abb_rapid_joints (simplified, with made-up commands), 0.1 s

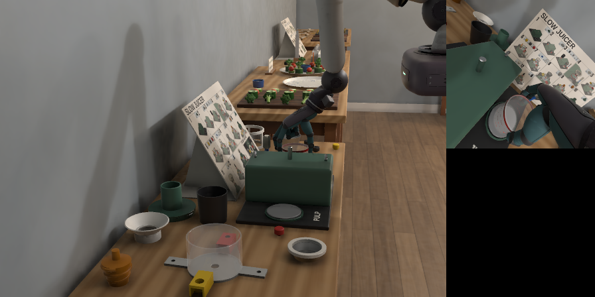R joints 18 65 -4 119 -29 -42 1, 440 -79 105, 0 -1 -100, 99 16 -1, 71, tips 15 3 125, 24 89 125, 6 89 125, -10 42 56, -22 42 51. Torso joints 840. Base. Camera 275 1449 603, 23 -92 -30, -97 -24 -3
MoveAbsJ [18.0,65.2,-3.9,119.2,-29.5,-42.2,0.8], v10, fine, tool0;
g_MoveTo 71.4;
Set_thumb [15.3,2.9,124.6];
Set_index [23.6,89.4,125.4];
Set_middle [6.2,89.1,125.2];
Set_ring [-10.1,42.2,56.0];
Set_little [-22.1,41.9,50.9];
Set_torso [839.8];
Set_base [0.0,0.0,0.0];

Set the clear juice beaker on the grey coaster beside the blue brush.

MoveAbsJ [17.3,66.2,-3.8,117.9,-28.9,-40.7,1.0], v60, fine, tool0;
g_MoveTo 56.9;
Set_thumb [16.0,20.1,124.6];
Set_index [22.8,80.1,125.5];
Set_middle [6.2,79.8,124.2];
Set_ring [-10.6,41.7,56.6];
Set_little [-21.7,41.9,50.7];
